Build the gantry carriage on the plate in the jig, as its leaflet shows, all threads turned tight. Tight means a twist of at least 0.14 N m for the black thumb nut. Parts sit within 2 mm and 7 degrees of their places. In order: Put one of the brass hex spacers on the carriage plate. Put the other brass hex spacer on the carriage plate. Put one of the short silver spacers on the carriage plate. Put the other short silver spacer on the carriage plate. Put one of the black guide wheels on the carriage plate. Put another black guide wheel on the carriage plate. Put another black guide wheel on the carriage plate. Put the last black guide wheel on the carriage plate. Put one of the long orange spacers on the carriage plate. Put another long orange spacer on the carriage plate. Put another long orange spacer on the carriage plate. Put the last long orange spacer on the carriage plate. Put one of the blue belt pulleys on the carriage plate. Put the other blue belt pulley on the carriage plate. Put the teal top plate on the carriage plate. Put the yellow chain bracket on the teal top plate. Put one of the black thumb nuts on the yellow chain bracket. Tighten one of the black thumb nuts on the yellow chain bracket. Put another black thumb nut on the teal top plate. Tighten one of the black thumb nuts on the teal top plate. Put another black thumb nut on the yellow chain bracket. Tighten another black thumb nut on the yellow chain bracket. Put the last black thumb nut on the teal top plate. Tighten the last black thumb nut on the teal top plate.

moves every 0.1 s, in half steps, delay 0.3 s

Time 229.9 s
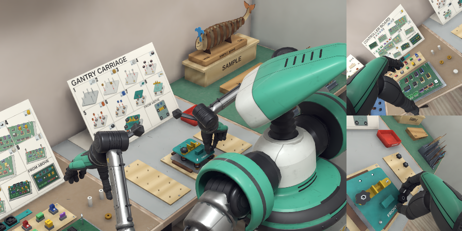C533 R528786652500600500538500593025t515528624i524567625m506567625r490542557l478541551e590715666 L447735539500600500573500432096t515512623i521394624m504394625r487393622l472396602e484740460

R503490499500416500500t500504500i500495500m500497500e568480506
R503494499500398500500t501508498i499496499m500497499r500500499l500501500e596492510
R504500498498394499500t500500501i500497499m500498500r500500501l501500500
R503498499499392502500t500502501i500495500m500496501r500500501
R504502501499392502500t500501501i500497501r500500501e623530487
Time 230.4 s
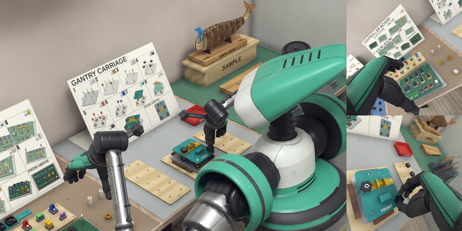C533 R528782652500600500496500600016t515532624i524561626m506563625r490540566l478539559e598710667 L447735538500600500573500432096t515512623i521394624m504394625r487393622l472396602e484741460

R502500501499396502500t500503500i500499500m500498500
R501498503499402502500t501513496i499495498m500494497r500500498l500501499
R502502504500410500500t500501500i500499500m500499500r500500499l500500501
R501500503499416502500t501507498i499496499m500496499r500500499l500500499
R501500503499420502500t501510496i499494498m499495498r500500497l500500497
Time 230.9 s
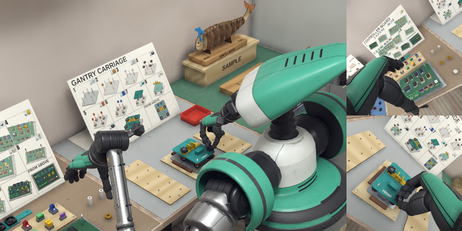C533 R529782652501600500415500552007t515536624i524557625m506559625r490540566l479539559e628715665 L447735539500600500573500432096t515512623i521394624m504394625r487393622l472396602e484740460

R499498504499422502500t499497501i500502501m500500501r500500501l500500501
R498498503497422501500i501503501l500500502
R496500502497416501500r500500502l500500502e464516515
R498500503500404500500t500497501
R499500502500394500500
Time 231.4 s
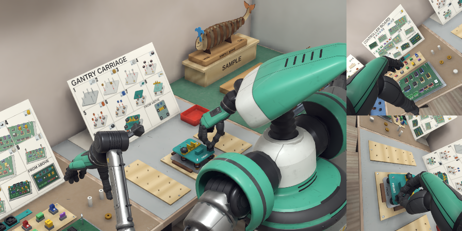C533 R529782653500600501402500478000t515542623i523555625m506555624r490540565l479539559e635718662 L447735539500600500573500432096t515512623i521394624m504394625r487393622l472396602e484740460

R497496501499392502500
R498500499500392500500
R498500499500392500500
R497500501500392500500e398498503
R497500501501392498500e401488495
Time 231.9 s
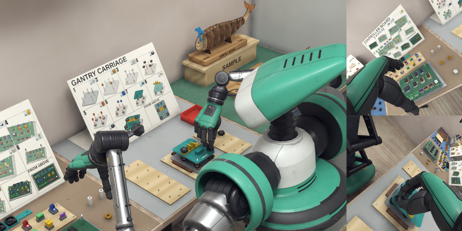C533 R529782654499600501459500409004t515537624i524556625m506556626r490540566l479539560e620721668 L447735539500600500573500432096t515512623i521394624m504394625r487393622l472396602e484741460

R498500499501414498500
R500500500501456498500e458490494
R502500501
R502500501503498499500
hold
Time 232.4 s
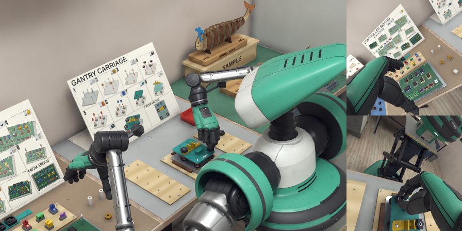C533 R528782653499600499545500411004t515537624i524556625m506556626r490540566l479539560e595721668 L447735538500600500573500432096t515512623i521394624m504394625r487393622l472396602e484741460

R500504500
R502512501
R502514501501522498500
R503514502503568499500
R502512504502604501500i500502501e588506507
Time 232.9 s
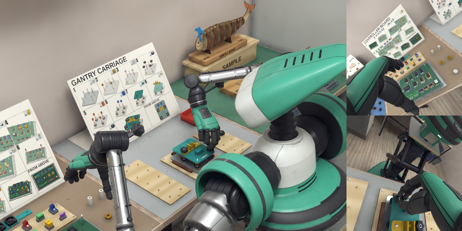C533 R528782653499600500547500412004t515537624i524556625m506556625r490540566l479539560e594720668 L447735539500600500573500432096t515512623i521394624m504394625r487393622l472396602e484741460

R504512505500616500500m500502501e604502501
R504512505500618500500i500503501e607502493
R502514504500618500500m500502501e610504485
R503514502500614500500i500503501e594504480
R503512502500602500500e581502479
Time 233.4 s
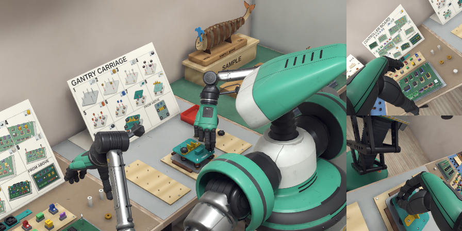C533 R528782653500600501473501404004t515537624i524555625m506556625r490540566l479539560e609721669 L447735538500600500573500432096t515512623i521394624m504394625r487393622l472396602e484741460

R503512502499594502500i500504502e559502479
R503514502500588500500
R503514502500584500500
R502514501498582499500i501504502
R502514501498586499500i501505501
